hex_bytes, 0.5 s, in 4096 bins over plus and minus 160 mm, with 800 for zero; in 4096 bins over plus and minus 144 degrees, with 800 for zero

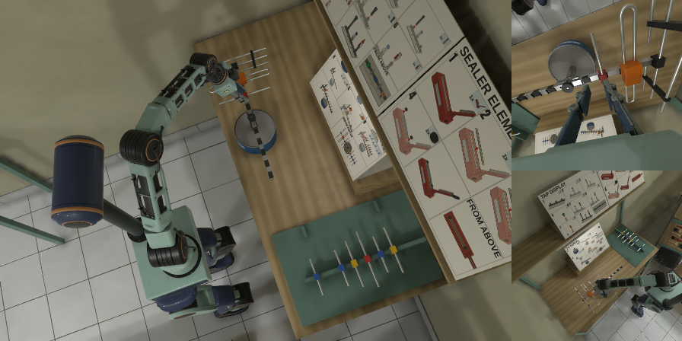R -226 1557 808, 29 95 9, -28 -1 96, 31. Base. Camera 1782, -11 94 31, 99 11 0

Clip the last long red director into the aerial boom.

6452DF844823817895C69800800800
